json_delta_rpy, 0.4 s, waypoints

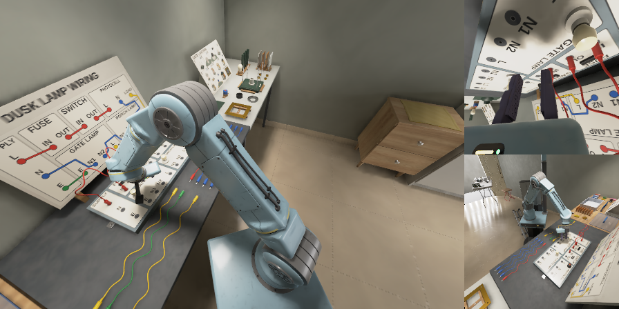R 458 422 98, 40 11 -91, -26 97 0, 27. Base. Camera 15 164 677, 63 -17 -76, -26 -97 0

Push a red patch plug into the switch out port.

{"arm": {"position": {"x": -6.9, "y": -76.4, "z": 10.5}, "rotation": {"roll": -6.4, "pitch": 21.5, "yaw": -13.4}}, "base": {"forward": -0.2, "left": -0.1, "turn_left": 0.0}}
